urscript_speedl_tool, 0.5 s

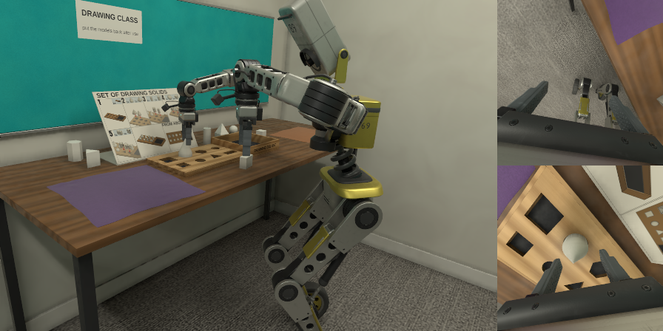R -240 353 1403, 0 100 0, -36 0 93, 68. L 1 252 966, 0 100 0, -11 0 99, 110. Base. Camera 437, 2 31 95, 100 -5 0

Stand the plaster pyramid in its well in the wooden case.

speedl(in_tool([-0.119, 0.159, -0.034, -0.01, 0.00, 0.61]), a=5) # right
rq_move(79) # right
speedl(in_tool([0.000, 0.000, 0.000, 0.00, 0.00, 0.00]), a=5) # left
rq_move(0) # left
set_base([0.000, 0.000, 0.000])
